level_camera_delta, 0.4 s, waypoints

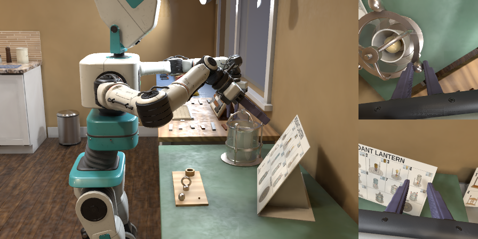R 284 340 1243, 77 64 0, 0 0 -100, 42. L 261 483 1810, 0 100 0, -92 0 39, 24. Base. Camera 682, 0 27 96, 100 -1 0

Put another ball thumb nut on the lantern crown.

R500500501 L501501500500598500477 B500500500
